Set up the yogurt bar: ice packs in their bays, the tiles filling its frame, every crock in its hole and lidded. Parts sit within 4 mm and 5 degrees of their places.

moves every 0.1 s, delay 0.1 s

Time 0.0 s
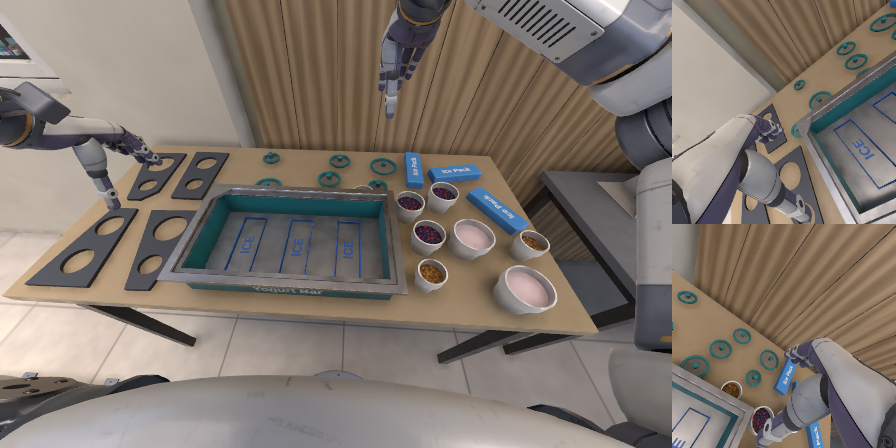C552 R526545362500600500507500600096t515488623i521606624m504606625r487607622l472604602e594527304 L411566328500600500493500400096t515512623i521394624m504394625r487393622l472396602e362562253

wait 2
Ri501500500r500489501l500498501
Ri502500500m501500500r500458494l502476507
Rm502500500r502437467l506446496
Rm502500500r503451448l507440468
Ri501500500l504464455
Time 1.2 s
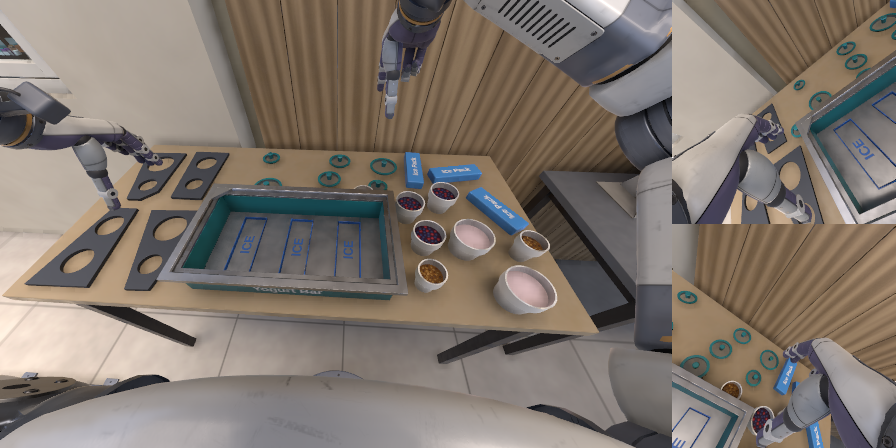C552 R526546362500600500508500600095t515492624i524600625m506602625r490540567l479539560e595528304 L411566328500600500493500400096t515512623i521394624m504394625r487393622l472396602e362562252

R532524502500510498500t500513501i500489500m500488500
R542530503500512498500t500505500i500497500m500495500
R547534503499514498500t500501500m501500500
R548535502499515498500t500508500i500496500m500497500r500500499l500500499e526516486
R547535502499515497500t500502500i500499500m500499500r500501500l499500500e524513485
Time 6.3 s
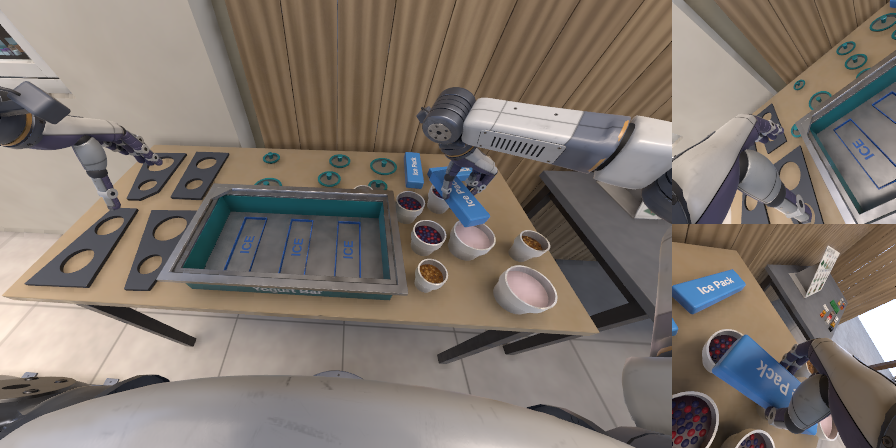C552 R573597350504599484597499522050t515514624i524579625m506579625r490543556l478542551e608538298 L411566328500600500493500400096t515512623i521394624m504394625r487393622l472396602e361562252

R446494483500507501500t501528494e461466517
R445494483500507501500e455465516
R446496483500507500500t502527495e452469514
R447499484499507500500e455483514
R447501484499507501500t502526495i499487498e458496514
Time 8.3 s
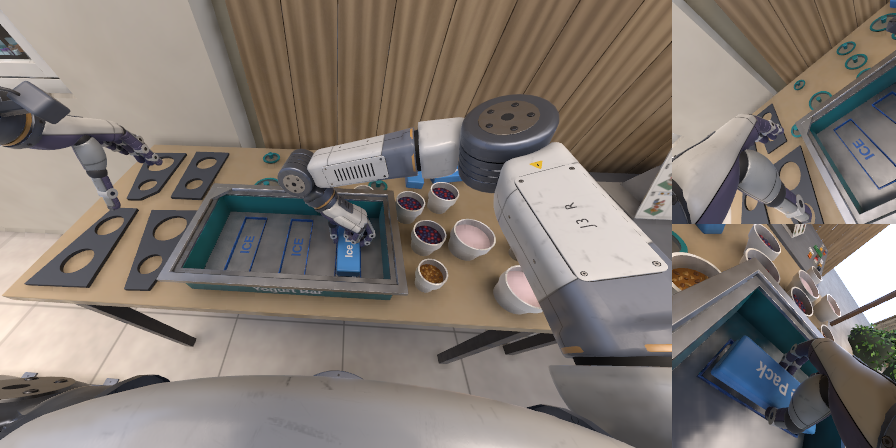C552 R510619331499599484600500494051t515513624i524579625m507579625r490543556l478542551e556543316 L411566328500600500493500400096t515512623i521394624m504394625r487393622l472396602e362562252

R501508500
R500508500
R500508500
R500506500
R500503500
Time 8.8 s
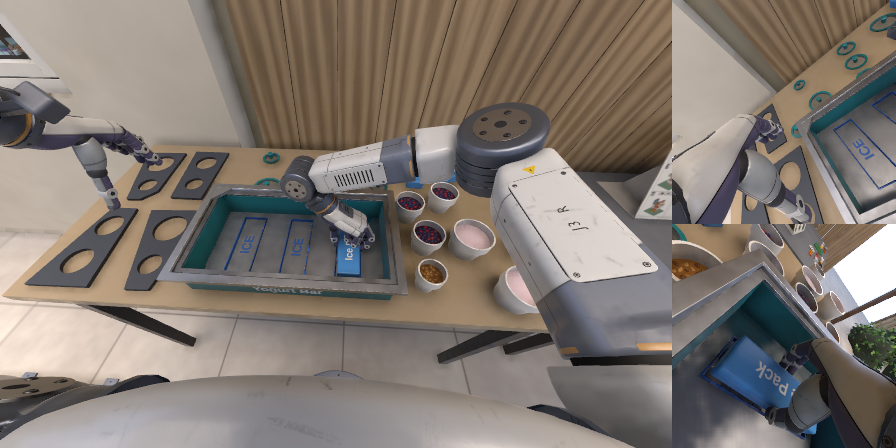C552 R510623331499599484600500493051t515513624i524579625m506579625r490543556l478542551e556545316 L411566328500600500493500400096t515512623i521394624m504394625r487393622l472396602e362562252

Rt502524496i499489499m500489497
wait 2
R500501500t501513499i499494499m500494499
Rt500501500i500500499m500500501
Rt500498500i500502500m500502500
R500500500t500497500i500504500m500504500
Rt500492499i500509500m500509499r500499502l500499501
R500498500t500494500i500507500m500507500r500497503l500500503
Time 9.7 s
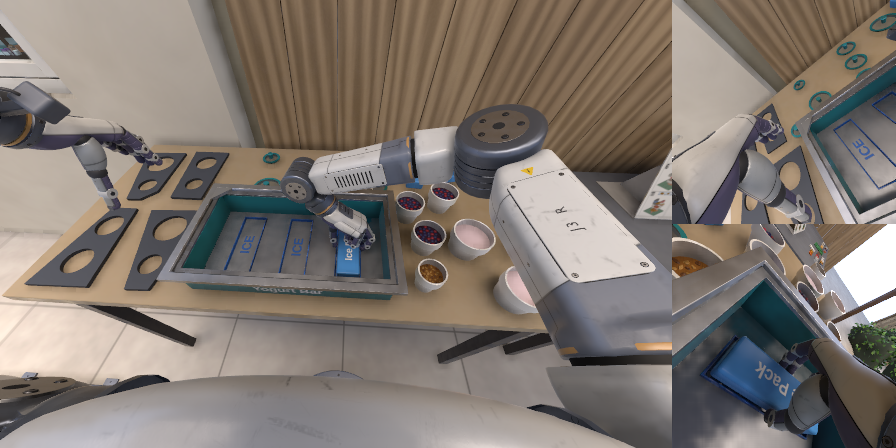C552 R510623331499599484600500493058t515509625i524582625m507582625r490543556l478542551e556545316 L411566328500600500493500400096t515512623i521394624m504394625r487393622l472396602e362562253

R500488500t500497500r500498506l500499503
R500477500r500499504l501497504e501480498
R500474500t500501500l501498504e498473497
R500478500r500500502l501499503e498478497
R500488500r500500502e500488498
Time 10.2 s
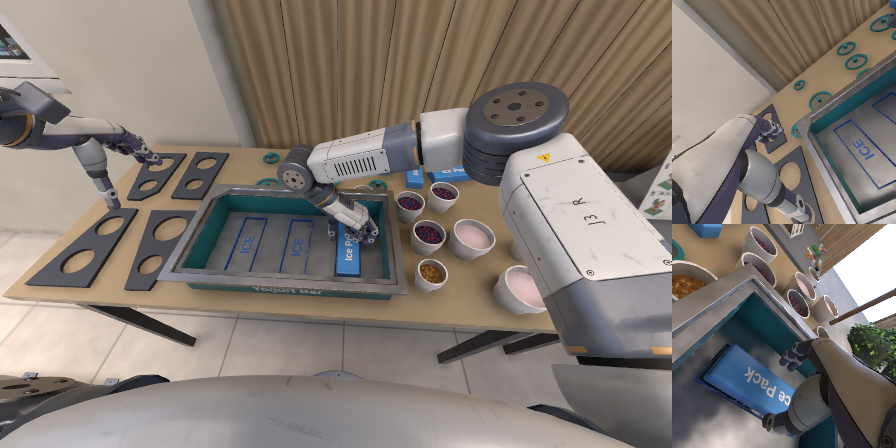C552 R510614331499599484600500493068t515505624i524588625m507588625r490540562l479539557e556537315 L411566328500600500493500400096t515512623i521394624m504394625r487393622l472396602e362562253

Rr500500502l500500502
Rr500500502
R500500500r500500502
Rr500500502 B500500501
B500500508
B500500520
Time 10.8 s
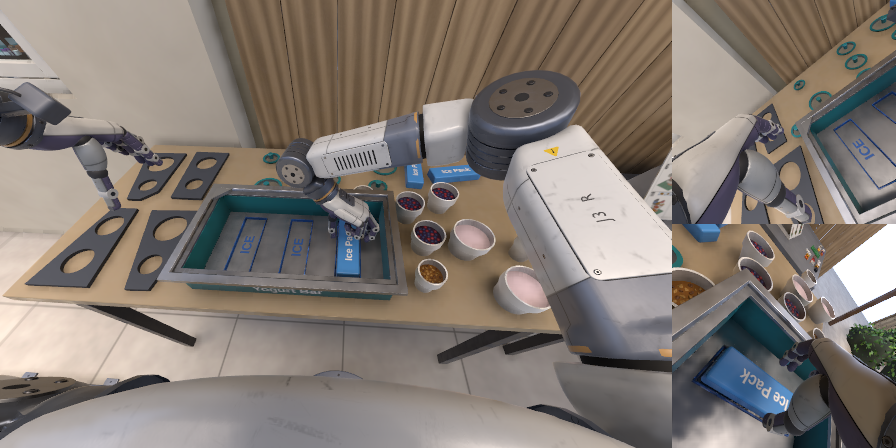C552 R510613331499599484600500493068t515505624i524588625m507588625r490540566l479539559e555536315 L411566328500600500493500400096t515512623i521394624m504394625r487393622l472396602e361563252

B500500535
B500500550
B500500561
B500500570
B500500575
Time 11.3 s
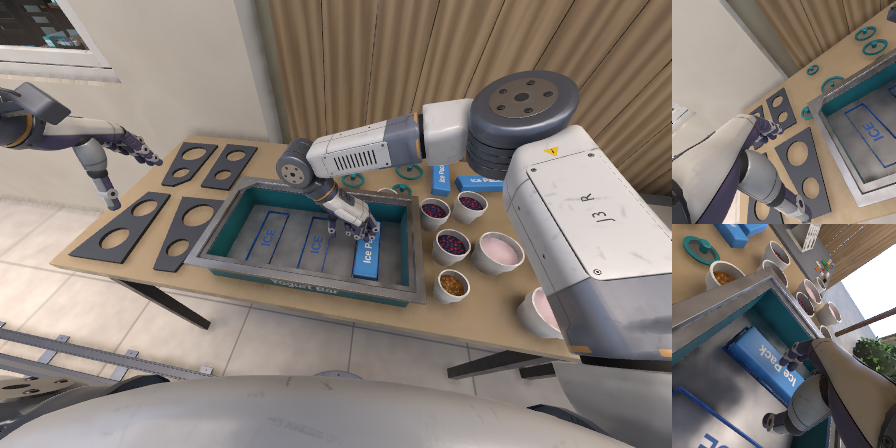C552 R510613331499599484600500493068t515505624i524588625m507588625r490540566l479539559e553536316 L411566328500600500493500400096t515512623i521394624m504394625r487393622l472396602e361563249

B500500577
B500500575
B500500570
B500500563
B500500552
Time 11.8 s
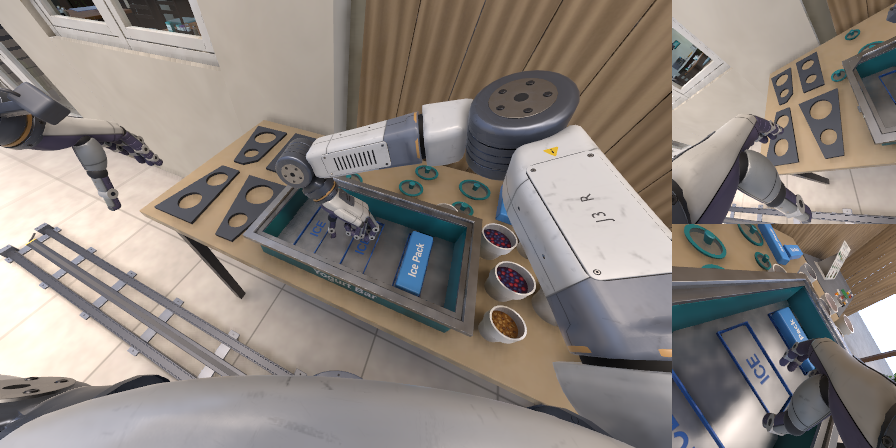C552 R510613331499599483600500493068t515505624i524588625m507588625r490540566l479539559e554536316 L411566328500600500493500400096t515512623i521394624m504394625r487393622l472396602e361563250

B500500540
B500500525
hold
hold
hold
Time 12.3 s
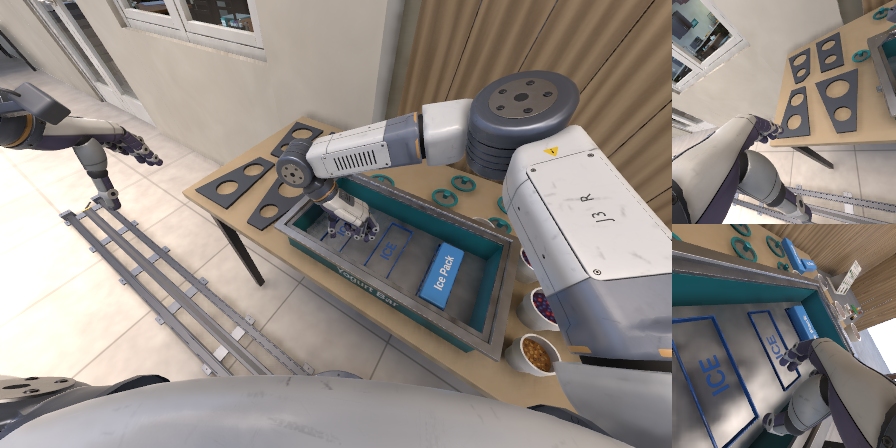C552 R510613331499599484600500493068t515505624i524588625m507588625r490540566l479539559e556536315 L411566328500600500493500400096t515512623i521394624m504394625r487393622l472396602e362563253

hold
hold
R500498500t500499500i500501500m500501500
R505489500500499500500e503486497
R513479500500497500500i500501500e509473494
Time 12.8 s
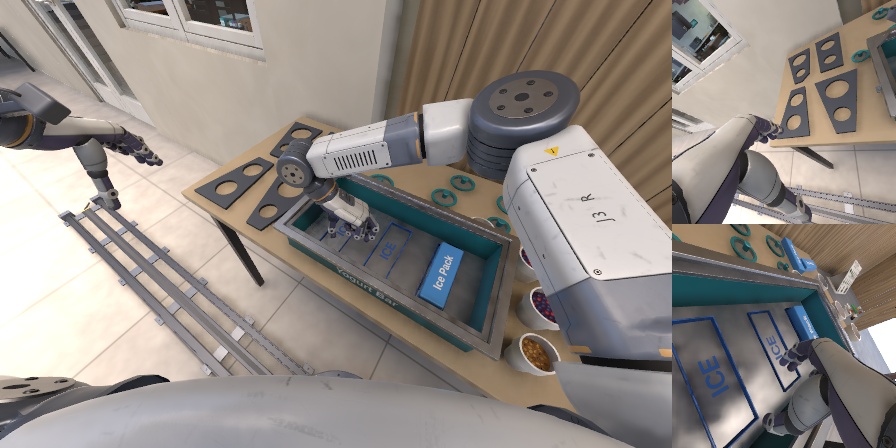C552 R510612331499599484600500493068t515505624i524588625m507588625r490540566l479539559e556534315 L411566328500600500493500400096t515512623i521394624m504394625r487393622l472396602e362563253

R528475499501495500500e524467491
R542477499501492500500
R552482499501490500500
R556487500501489500500e548476483
R558492500501489500500e546474478
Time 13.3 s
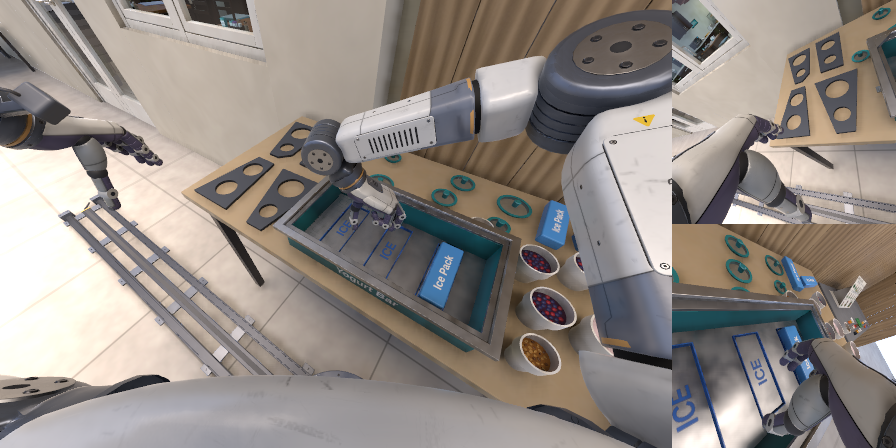C552 R529601331501599485600500506069t515504624i524589625m507589625r490540566l479539559e575520308 L411566328500600500493500400096t515512623i521394624m504394625r487393622l472396602e362563253

R558494499502488500500e547479476
R558497499502488500500e551488474
R558499499501488500500e554500473
R559500500501489500500e555507470
R559500499502489499500e554507465
